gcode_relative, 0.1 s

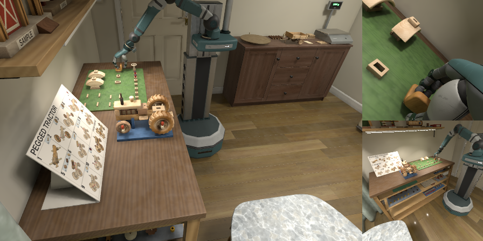R 34 -658 890, -1 0 -100, -5 -100 0, 34, tips 15 22 124, 23 71 125, 6 72 125. Base. Camera 1638 -627 1560, -77 22 -59, 24 97 4

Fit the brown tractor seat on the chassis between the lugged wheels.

G91 G1 X0.0 Y0.0 Z0.0 A0.0 B0.0 C0.0 S28.5
M100 (thumb) -0.1 5.4 -0.1
M100 (index) 0.0 -5.2 0.0
M100 (middle) 0.0 -4.2 -0.1
